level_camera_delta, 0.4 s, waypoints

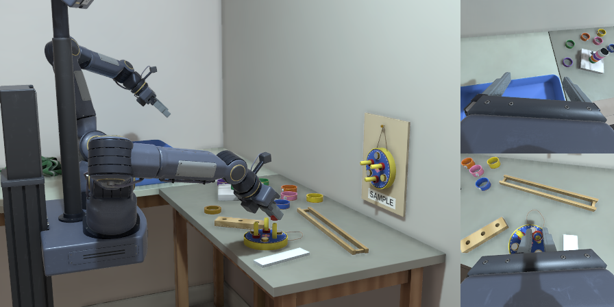R 113 491 1519, 53 69 49, 68 1 -74, 21. L -254 321 2288, 70 71 13, 18 0 -98, 110. Base. Camera 579, 0 21 98, 100 1 0

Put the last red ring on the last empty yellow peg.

R499515500500500500497 L500500500500500500500
